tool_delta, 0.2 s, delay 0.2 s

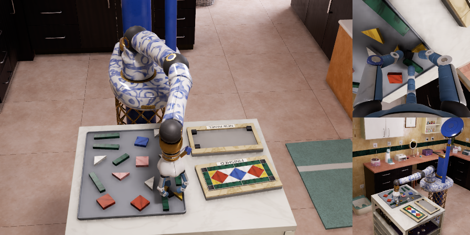R -4 1139 1080, 1 100 -2, 34 -2 -94, 38, tips 0 -28 147, 23 13 147, -22 13 147. Base. Camera 2001, 1 61 79, 100 -1 0

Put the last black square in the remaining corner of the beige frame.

R496520494486499512498t500502500i500501500m500500500 B500500500
